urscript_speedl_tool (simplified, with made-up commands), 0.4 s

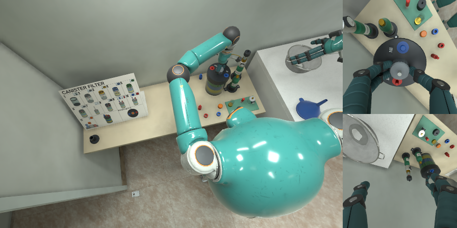R 548 621 534, -38 81 44, -76 0 -65, 126, tips 0 -75 146, 12 74 147, -12 74 147. L 212 779 578, 0 100 1, -51 1 -86, 32, tips 0 26 145, 12 -23 147, -12 -24 146. Base. Camera 988, -8 93 37, 100 8 0

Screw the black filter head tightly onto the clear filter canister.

right: speedl(in_tool([0.000, 0.000, 0.000, 0.00, 0.00, 0.00]), a=5)
right: rq_move(0)
right: set_thumb([0.000, 0.000, 0.000])
right: set_index([0.000, 0.000, 0.000])
right: set_middle([0.000, 0.000, 0.000])
left: speedl(in_tool([0.001, -0.002, -0.004, -0.01, 0.00, 0.11]), a=5)
left: rq_move(198)
left: set_thumb([0.000, 0.069, 0.026])
left: set_index([0.000, -0.054, 0.018])
left: set_middle([0.000, -0.055, 0.018])
set_base([0.000, 0.000, 0.000])
